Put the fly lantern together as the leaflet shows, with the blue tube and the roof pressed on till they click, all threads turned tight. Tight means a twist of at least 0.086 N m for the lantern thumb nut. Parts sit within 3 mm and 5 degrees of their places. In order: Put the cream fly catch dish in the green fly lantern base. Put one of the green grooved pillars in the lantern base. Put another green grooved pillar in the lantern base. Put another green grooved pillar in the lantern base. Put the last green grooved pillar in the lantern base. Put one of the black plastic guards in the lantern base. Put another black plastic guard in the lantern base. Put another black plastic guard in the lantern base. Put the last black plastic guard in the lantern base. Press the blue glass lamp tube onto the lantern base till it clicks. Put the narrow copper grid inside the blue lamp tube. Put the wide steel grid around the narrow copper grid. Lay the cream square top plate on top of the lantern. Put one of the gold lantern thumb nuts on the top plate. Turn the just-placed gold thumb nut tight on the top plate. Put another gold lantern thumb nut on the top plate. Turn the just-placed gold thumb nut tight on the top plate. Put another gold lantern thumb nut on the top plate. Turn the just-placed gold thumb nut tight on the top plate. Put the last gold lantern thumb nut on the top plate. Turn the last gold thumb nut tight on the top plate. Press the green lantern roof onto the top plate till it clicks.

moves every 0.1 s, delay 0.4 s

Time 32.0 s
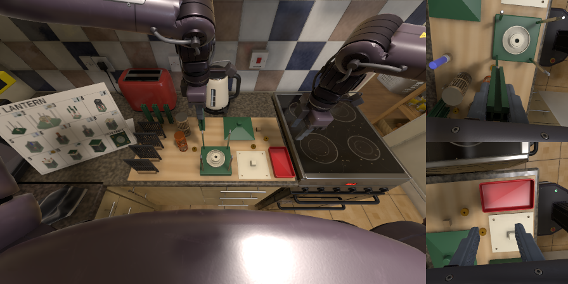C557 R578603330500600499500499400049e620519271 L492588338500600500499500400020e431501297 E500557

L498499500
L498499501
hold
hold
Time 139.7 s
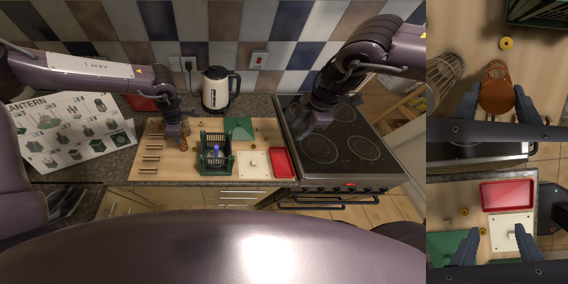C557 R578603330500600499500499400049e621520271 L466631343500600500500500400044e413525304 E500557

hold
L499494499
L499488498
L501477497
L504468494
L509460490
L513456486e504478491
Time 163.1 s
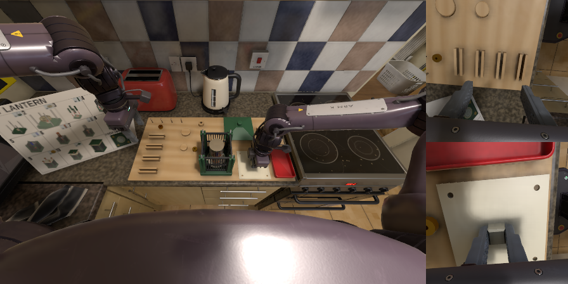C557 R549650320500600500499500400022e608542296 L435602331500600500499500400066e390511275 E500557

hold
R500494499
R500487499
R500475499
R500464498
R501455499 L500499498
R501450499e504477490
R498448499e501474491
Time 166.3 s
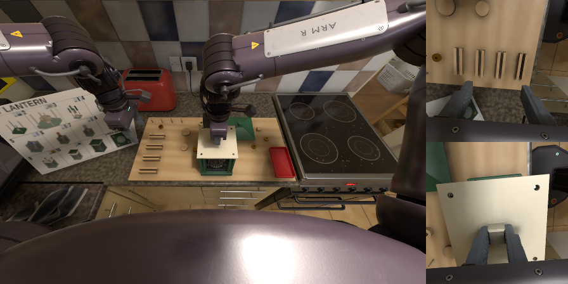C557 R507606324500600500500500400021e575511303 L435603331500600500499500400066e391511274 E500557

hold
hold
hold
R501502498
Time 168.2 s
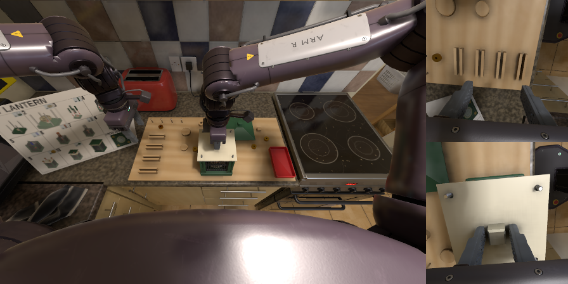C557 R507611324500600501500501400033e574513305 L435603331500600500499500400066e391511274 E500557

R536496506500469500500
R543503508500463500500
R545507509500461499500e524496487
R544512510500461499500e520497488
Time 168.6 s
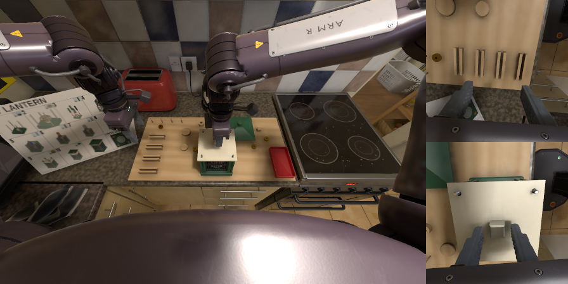C557 R509604324500600501508501400038e576509302 L435602331500600500499500400066e391511274 E500557

R541516512500460500500e521507493
R537522514501460500500e521519500
R533527516501460500500e521529506
R529531517500460500500e516533509
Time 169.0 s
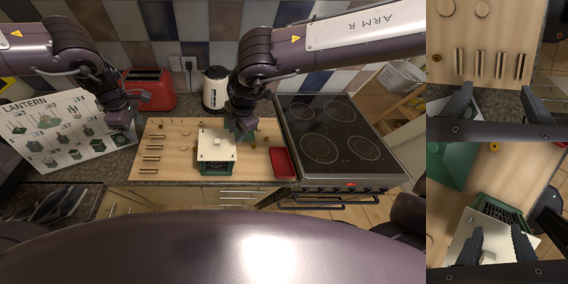C557 R526605328500600500557500418038e588507296 L435602331500600500499500400066e391511275 E500557

R526533518500460499500e511532509
R522536516501460499500e507531509
R517537513501461500500e504529509
R512535508501465500500e501525508
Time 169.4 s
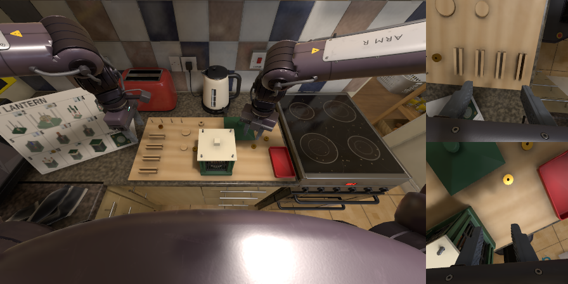C557 R542614335500600500594500465038e598514294 L435602331500600500499500400066e391511275 E500557

R508531504501471500500
R504523502500481500500
R501514500500490500500e497512505
R500506499
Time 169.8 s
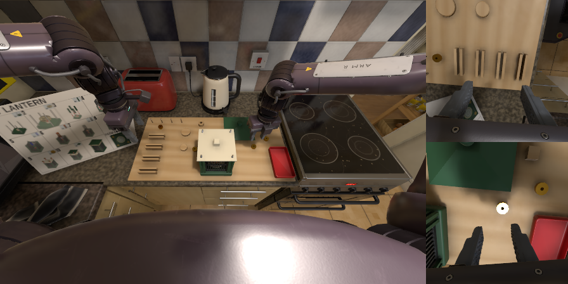C557 R552631342500600500597500524038e602527298 L435603331500600500499500400066e390511274 E500557

hold
R500499499
hold
hold
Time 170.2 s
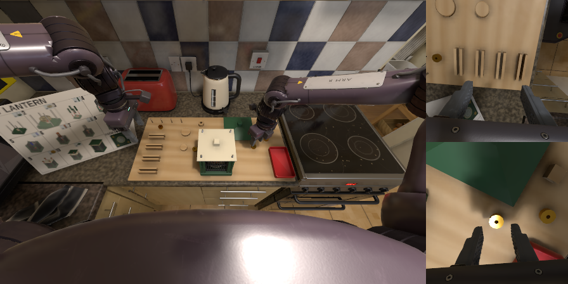C557 R554642343500600500585500553038e601534300 L435603331500600500499500400066e390511274 E500557

hold
hold
R499499499
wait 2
R501500498
hold
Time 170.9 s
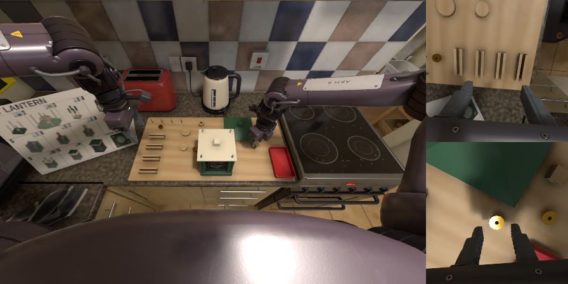C557 R554642344500600500585500553038e601534300 L435603331500600500499500400066e390511274 E500557

R501502499
R500507499
R500513499
R500518499
R500518499
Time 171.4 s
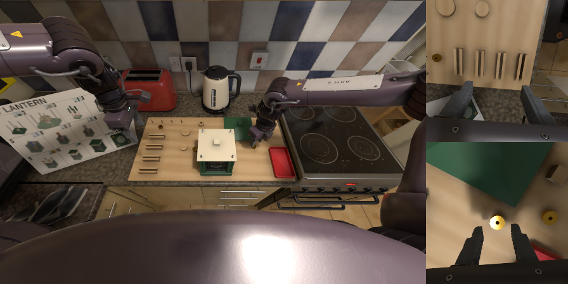C557 R554642343500600500585500553038e601534300 L435603331500600500499500400066e390511274 E500557

R500513499
R500507498
hold
hold
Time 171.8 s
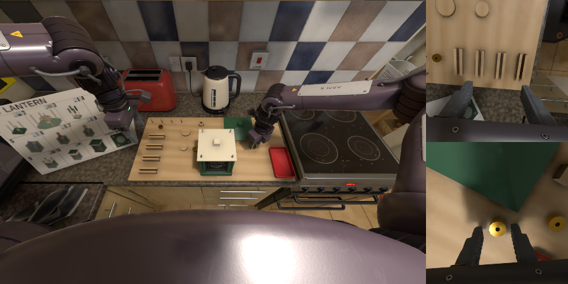C557 R554649343500600500585500553038e600538301 L435603331500600500499500400066e390511274 E500557

R501499499500500500481
hold
hold
hold
hold
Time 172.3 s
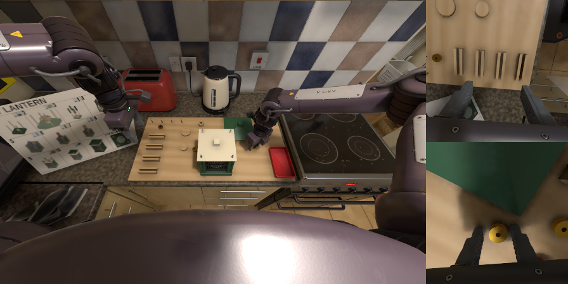C557 R553652343500600500585500553038e599540302 L435603331500600500499500400066e390511274 E500557

hold
hold
R500499499500500500494
hold
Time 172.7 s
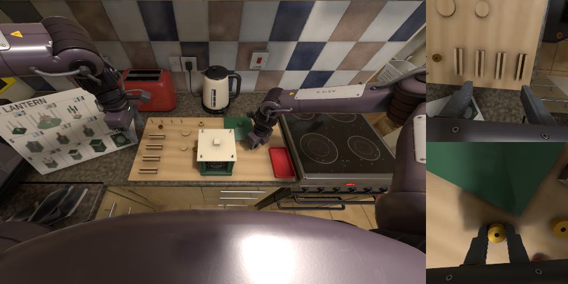C557 R554652343500600500585500553024e599540302 L435603331500600500499500400066e390511274 E500557

hold
R500494499501499500500
R500486499501496500500
R499475498500486500500
R496466498499475500500e502485496
R491459497500466500500e500482496
R486456496500461500500
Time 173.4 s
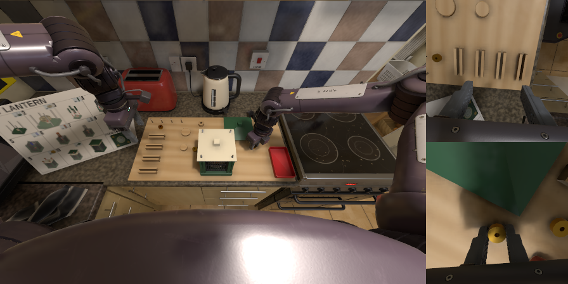C557 R554650343500600501584499555024e600539302 L435603331500600500499500400066e390511274 E500557

R480456496500460500500
R476458494500459499500
R471461493500459499500
R468464493499459500500
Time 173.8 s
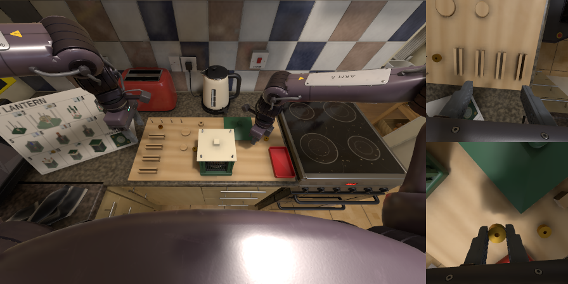C557 R550634343500600501554499584024e601532299 L435602331500600500499500400066e390511274 E500557

R467466492499459500500e474474501
R467466493500460500500
R470470493500464500500
R474475494500469500500
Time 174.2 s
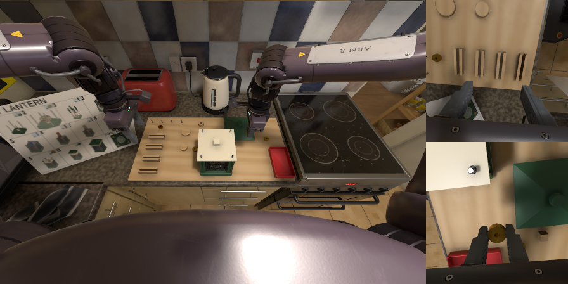C557 R539616341500600501494499600024e596520299 L435603331500600500499500400066e390511274 E500557

R482482496500478500500
R490488497500487501500
R497495498500494501500
hold
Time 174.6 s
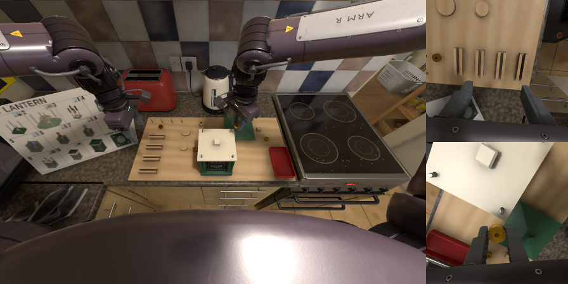C557 R525603338500600500440500580024e586509299 L435602331500600500499500400066e391511274 E500557

hold
hold
R501507499
R501515499
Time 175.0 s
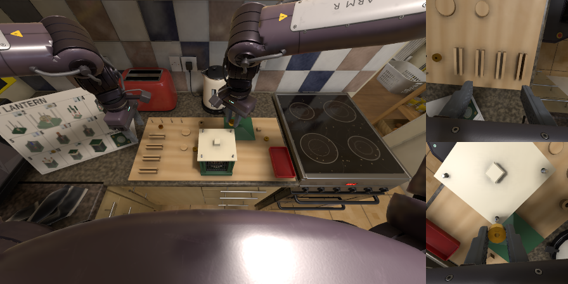C557 R521598338500600500427500568024e581506298 L435602331500600500499500400066e391511275 E500557

R501518499
R501516499
R501509499500500500500
R501503498
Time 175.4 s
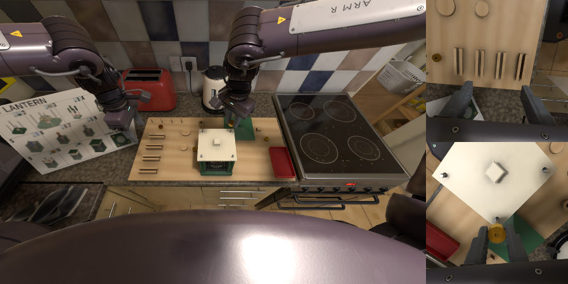C557 R521601338500600500427500568024e581506298 L435602331500600500499500400066e391511275 E500557

hold
hold
hold
hold
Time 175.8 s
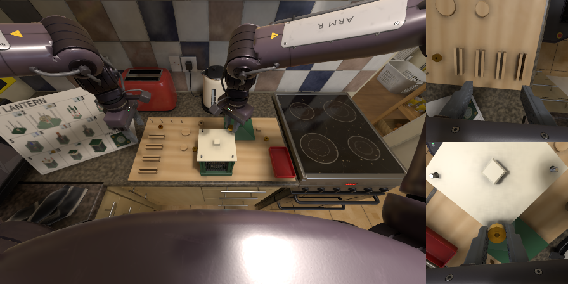C557 R520607338500600500427500568024e581510300 L435603331500600500499500400066e391511274 E500557

R502499499
R502499499
R502499499
hold
hold
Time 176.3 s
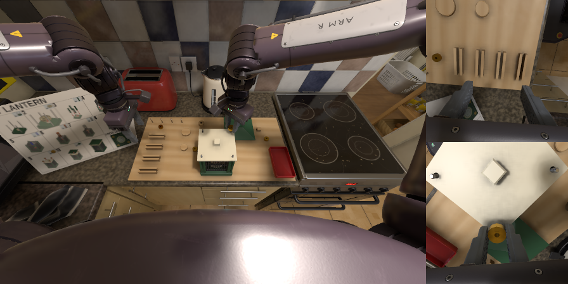C557 R521607338500600500427500568024e581510301 L435602331500600500499500400066e391511274 E500557

hold
R501502499
R501504499
R501505498
R501505498
R501505498
R501504499
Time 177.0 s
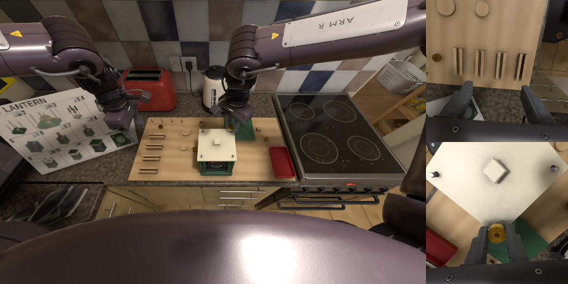C557 R521607338500600500427500568024e581510301 L435602331500600500499500400066e391511274 E500557

R501504499
R501503499
R501499499
hold
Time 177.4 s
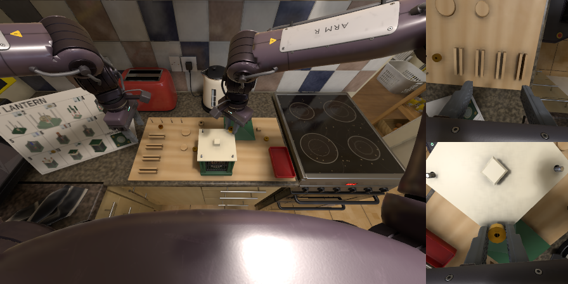C557 R521609338500600500427500568024e581511301 L435602331500600500499500400066e391511274 E500557

hold
hold
hold
hold
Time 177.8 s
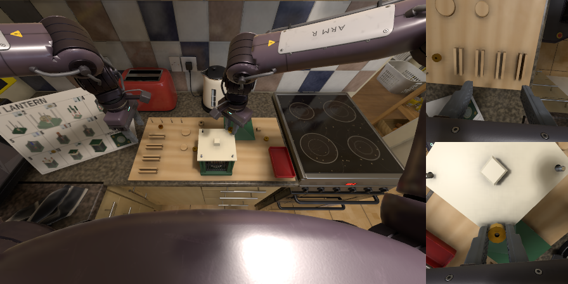C557 R521610338500600500427500569023e580511302 L435602331500600500499500400066e391511275 E500557

R501499499500513500500
R501500499500527500500
R501500499500538500500
R501500499500546500500
R501500499500549500500
R501500499500550500500
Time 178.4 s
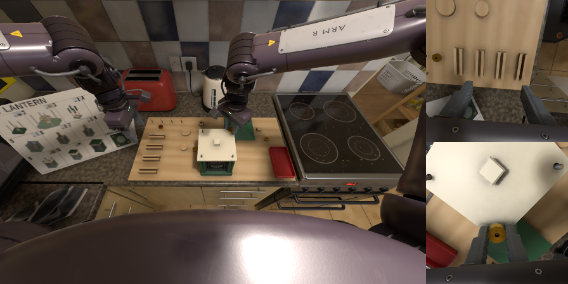C557 R521610338500600500433500574023e581512302 L435602331500600500499500400066e391511274 E500557

R501500499500550500500e498501501
R501500499500550500500
R501500499500550500500e499501501
R501500499500550500500e497498500
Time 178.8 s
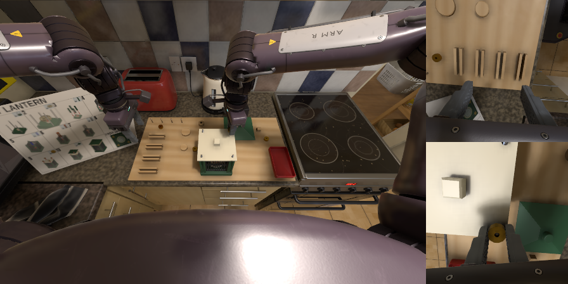C557 R521610338500600500493500600023e583517304 L435602331500600500499500400066e391511275 E500557

R501500499500550500500
R501500499500550500500e498498500
R501500499500550500500
R501500499500550500500e499503502
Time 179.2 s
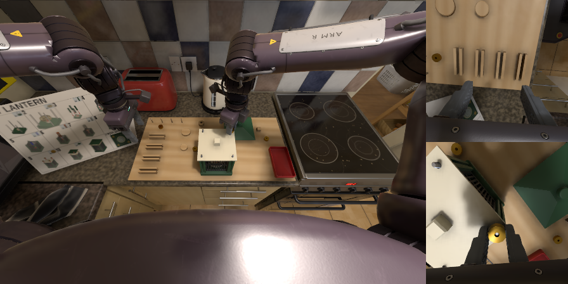C557 R521610338500600500564500577023e583518304 L435602331500600500499500400066e391511275 E500557

R501500499500550500500e497500501
R501500499500550499500
R501500499500550499500e497499501
R501500499500550500500e498498500
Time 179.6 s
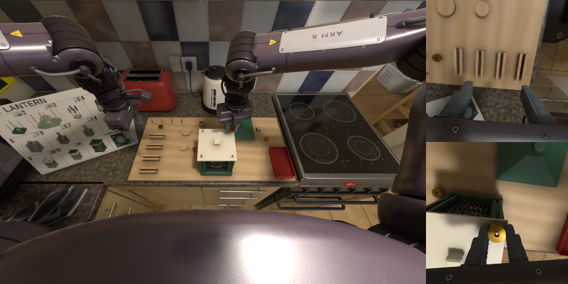C557 R521610338500600500599500511023e583517304 L435602331500600500499500400066e391511275 E500557

R501500499501550500500e499502501
R502500499500550500500e498501501
R502500499500550500500
R502500499500550500500e498499500
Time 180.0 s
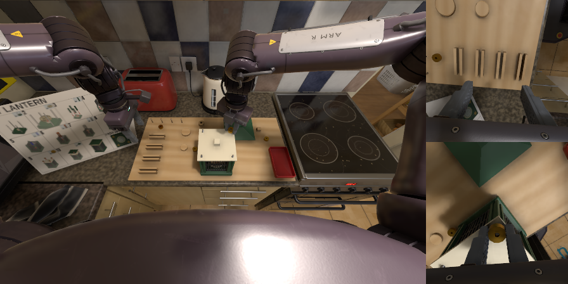C557 R521610338500600500579500439023e583517304 L435603331500600500499500400066e391511275 E500557

R502500499500550500500
R501500499500550499500e498503502
R502500499500550500500e496497500
R501500499500550500500
